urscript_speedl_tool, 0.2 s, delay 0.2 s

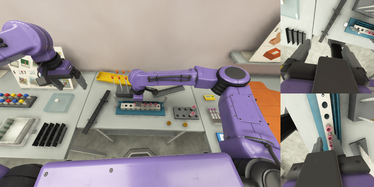R -9 543 302, 0 100 0, 3 0 100, 30. L -300 359 280, 0 100 0, 100 0 5, 94. Base. Head -3 56. Camera 649, 0 83 56, 100 0 0

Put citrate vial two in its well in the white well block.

speedl(in_tool([-0.220, -0.090, -0.009, 0.00, 0.00, 0.00]), a=5) # right
rq_move(171) # right
speedl(in_tool([0.000, 0.000, 0.000, 0.00, 0.00, 0.00]), a=5) # left
rq_move(0) # left
set_base([0.000, 0.000, 0.00])
set_head([0.00, 0.00])
